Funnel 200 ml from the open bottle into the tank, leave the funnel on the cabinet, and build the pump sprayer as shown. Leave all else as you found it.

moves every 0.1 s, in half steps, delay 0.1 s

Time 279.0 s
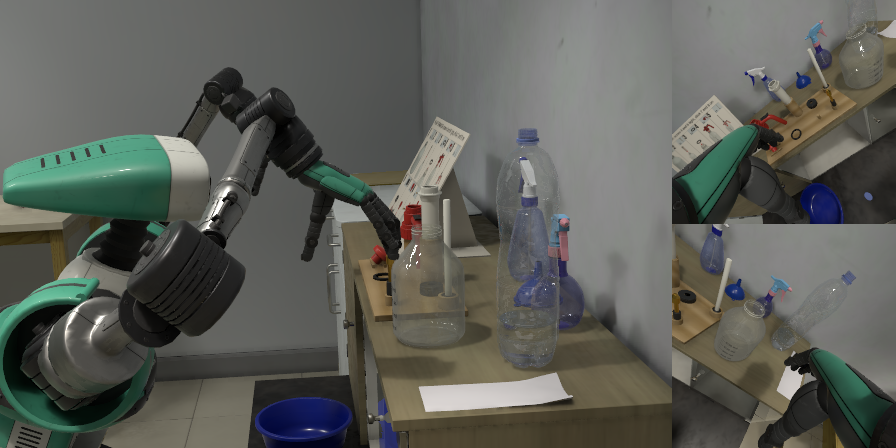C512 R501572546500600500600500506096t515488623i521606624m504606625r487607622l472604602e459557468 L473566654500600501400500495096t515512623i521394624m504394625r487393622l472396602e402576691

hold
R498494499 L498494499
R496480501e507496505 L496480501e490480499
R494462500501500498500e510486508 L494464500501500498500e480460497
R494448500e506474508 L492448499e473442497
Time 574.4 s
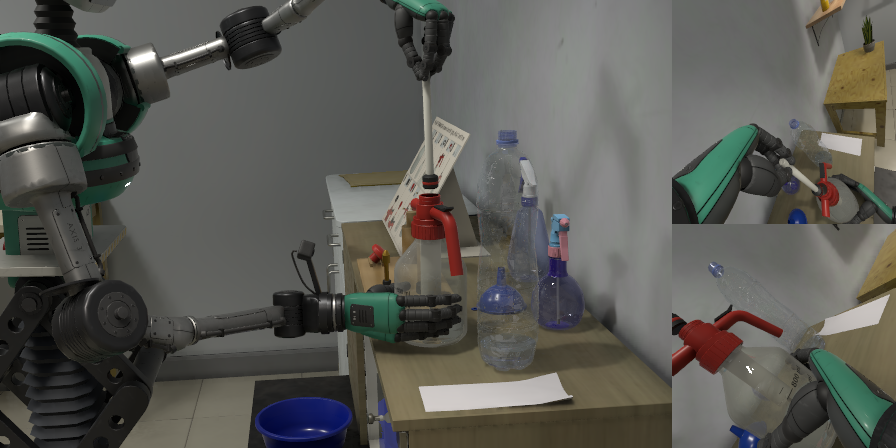C512 R532598578584500555555499416096t515485621i521608622m505608624r487606622l472604602e421584516 L532512580500599489426507566000t514457623i525443626m505452623r489457555l478458551e460496658

hold
L498500502496500500500
hold
hold
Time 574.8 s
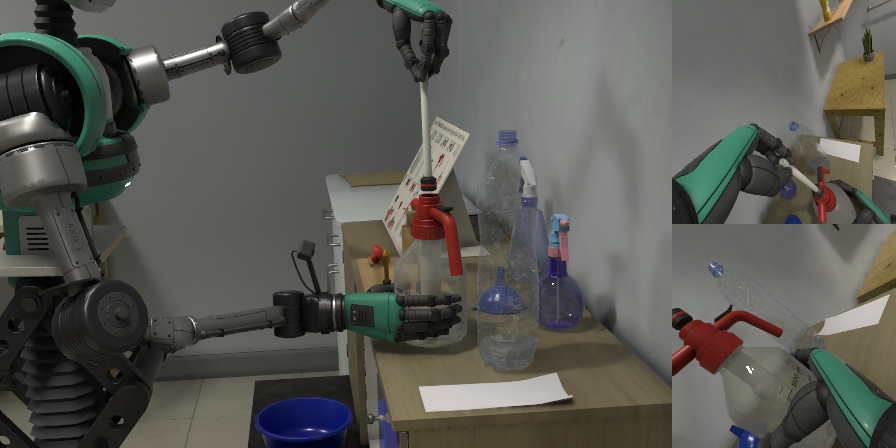C512 R532598578584500555555499416096t515485621i521608622m505608624r487606622l472604602e421584516 L531513580500599484426511566000t514457623i525443626m505452623r489457555l478458551e460498662

L500508500
L502516502
L502524502
L500524502
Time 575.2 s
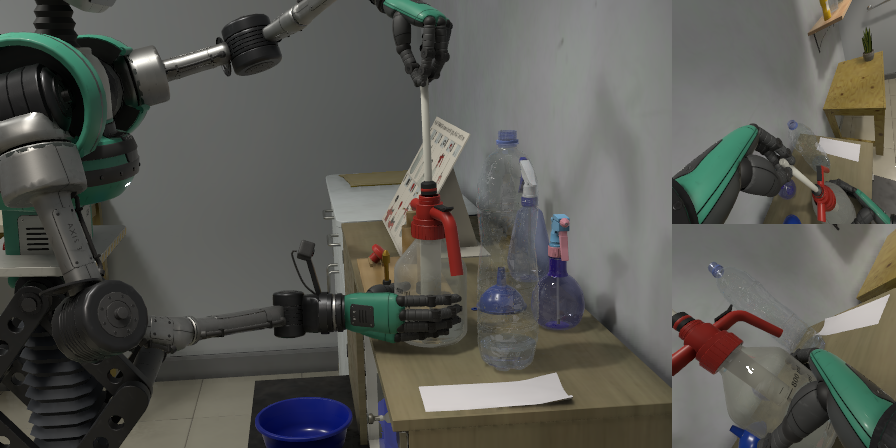C512 R532598578584500555555499416096t515485621i521608622m505608624r487606622l472604602e421584516 L531515580500599484426511566000t514457623i525443626m505452623r489457555l478458551e460499662

L500528500
L500530500
L500542500
L500556500
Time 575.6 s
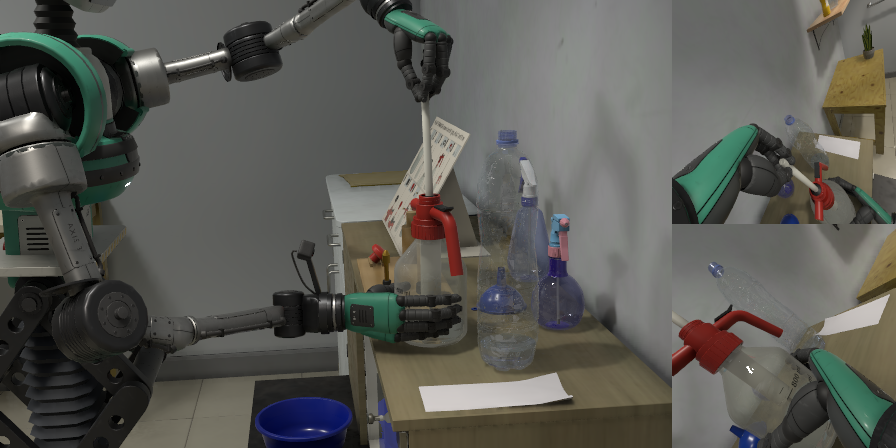C512 R532598578584500555555499416096t515485621i521608622m505608624r487606622l472604602e421584516 L531521580500599484426511566000t514457623i525443626m505452623r489457555l478458551e460503664

L500568502e499522516
L500570500e500526514
L498570500e500528512
L498572500
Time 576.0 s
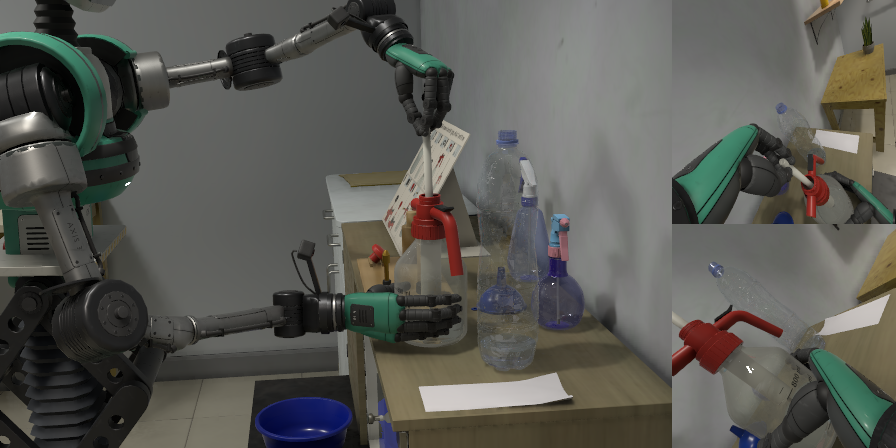C512 R532598578584500555555499416096t515485621i521608622m504608624r487606622l473604602e421583516 L531535580500599484426511566000t514457623i525443626m505452623r489457555l478458551e460508667

L500566500
L500564500
L500548500
L498534500
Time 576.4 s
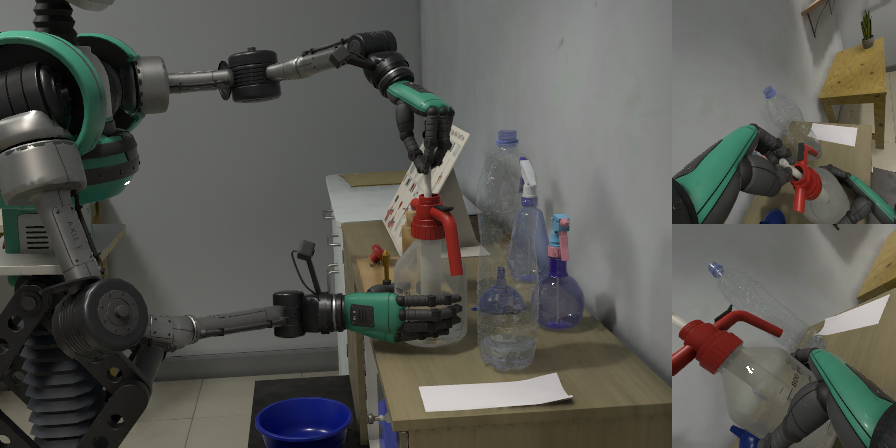C512 R532598578584500555555499416096t515485621i521608622m504608624r487606622l472604602e421583516 L531549580500599484426511566000t514457623i525443626m505452623r489457555l478458551e460514668

L500524500
L500522502
hold
L500504500
